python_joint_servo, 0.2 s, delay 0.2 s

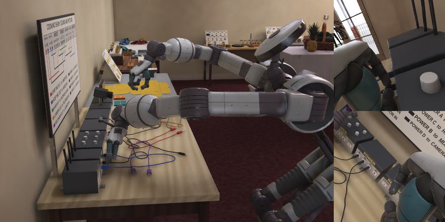R joints 150 68 -103 100 -86 62 -169, 780 -384 229, 0 0 -100, 93 37 0, 5, tips 24 40 133, 27 77 135, 9 54 92. L joints 131 8 -116 64 64 -113 148, 923 130 35, 22 37 -90, 9 -93 -35, 0, tips 25 -42 133, 27 -69 136, 9 -56 79. Torso joints 291. Base. Camera 791 1507 702, -8 -95 -30, -100 9 0
right.servo_j([2.624, 1.193, -1.791, 1.746, -1.506, 1.085, -2.950])
right.gripper.move(0.005)
right.move_thumb(0.024, 0.040, 0.133)
right.move_index(0.027, 0.077, 0.135)
right.move_middle(0.009, 0.054, 0.092)
left.servo_j([2.288, 0.142, -2.021, 1.111, 1.113, -1.965, 2.586])
left.gripper.move(0.000)
left.move_thumb(0.025, -0.042, 0.133)
left.move_index(0.027, -0.069, 0.136)
left.move_middle(0.009, -0.056, 0.079)
torso.move(0.291)
base.move(0.000, 0.000, 0.000)

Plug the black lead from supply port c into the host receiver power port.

right.gripper.move(0.006)
right.move_index(0.026, 0.077, 0.135)
right.move_middle(0.009, 0.055, 0.092)
left.servo_j([2.288, 0.143, -2.021, 1.114, 1.113, -1.966, 2.588])
left.gripper.move(0.009)
left.move_thumb(0.025, -0.037, 0.133)
left.move_index(0.026, -0.078, 0.135)
left.move_middle(0.009, -0.055, 0.085)
